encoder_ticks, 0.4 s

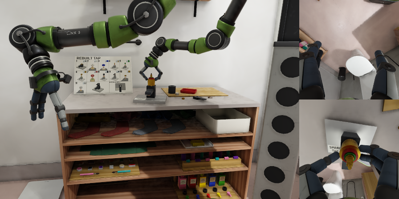R joints 2 18 74 29 -63 132, 633 -195 131, 0 0 -100, -77 -63 0, 41, tips 0 -29 129, 12 29 131, -12 30 131. L joints 41 32 52 -27 -114 -45, 442 593 129, 0 0 -100, -100 0 0, 126, tips 0 75 145, 12 -74 147, -12 -74 147. Torso joints 782. Base. Camera -142 906 344, 56 -79 -24, -81 -58 1
2075,2253,2893,2377,1329,3547,41,0,-29,129,12,29,131,-12,30,131,2513,2415,2637,1738,753,1532,126,0,75,145,12,-74,147,-12,-74,147,782,0,0,2048

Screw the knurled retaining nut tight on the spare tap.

2099,2253,3023,2357,1211,3602,52,0,-35,132,12,34,133,-12,34,134,2512,2416,2636,1738,753,1533,126,0,75,145,12,-74,147,-12,-74,147,782,0,0,2048
